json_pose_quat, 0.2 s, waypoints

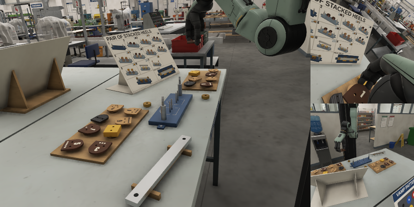R 348 -336 233, 0 0 -100, 38 -93 0, 57, tips 19 19 149, 31 94 150, 8 95 150, -13 52 68. Base. Camera 263 699 368, 24 -90 -38, -97 -23 -7
{"arm": {"position": [0.348, -0.336, 0.233], "rotation": [0.001, 0.981, 0.192, 0.002], "gripper": 0.057, "thumb": [0.019, 0.019, 0.149], "index": [0.031, 0.094, 0.150], "middle": [0.008, 0.095, 0.150], "ring": [-0.013, 0.052, 0.068]}, "base": [0.000, 0.000, 0.000]}

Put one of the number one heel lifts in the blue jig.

{"arm": {"position": [0.347, -0.336, 0.234], "rotation": [0.001, 0.981, 0.192, 0.003], "gripper": 0.043, "thumb": [0.021, 0.033, 0.147], "index": [0.030, 0.087, 0.149], "middle": [0.008, 0.087, 0.148], "ring": [-0.013, 0.052, 0.067]}, "base": [0.000, 0.000, 0.130]}
